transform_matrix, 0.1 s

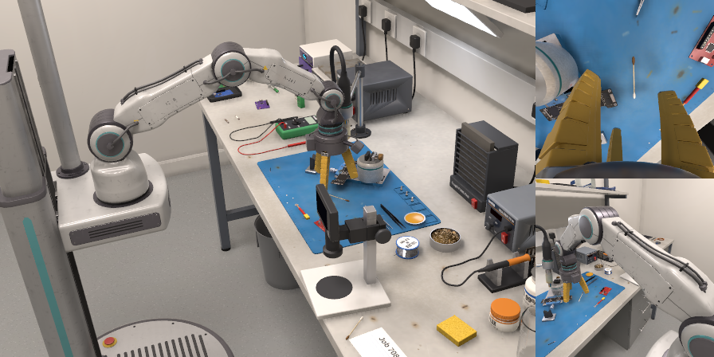R 604 -68 43, 0 0 -100, -69 -73 0, 88. Camera 61 -1503 937, 21 84 -50, 95 -29 -8
matrix: 0.728 -0.685 0.002 0.604 -0.685 -0.728 -0.001 -0.068 0.002 -0.001 -1.000 0.043; gripper: 0.088

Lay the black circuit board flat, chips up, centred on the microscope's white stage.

matrix: 0.752 -0.660 0.001 0.612 -0.660 -0.752 -0.001 -0.066 0.001 0.000 -1.000 0.028; gripper: 0.050
